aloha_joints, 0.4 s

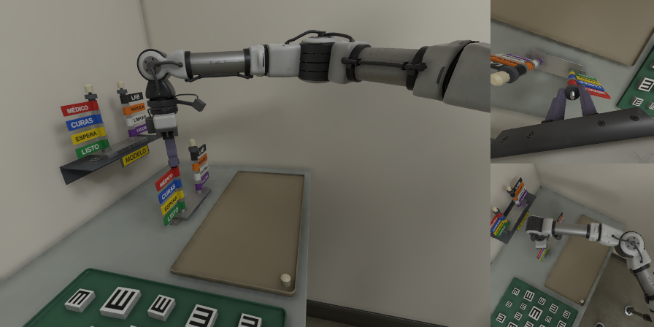R joints 9 97 -93 66 -82 91 170, 821 260 166, -2 0 -100, -92 40 1, 25. Torso joints 661. Camera 256 467 381, 73 -57 -38, -63 -78 -5
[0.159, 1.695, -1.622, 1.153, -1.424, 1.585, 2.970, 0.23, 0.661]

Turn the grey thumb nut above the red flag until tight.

[0.158, 1.698, -1.626, 1.160, -1.431, 1.584, 2.981, 0.34, 0.661]
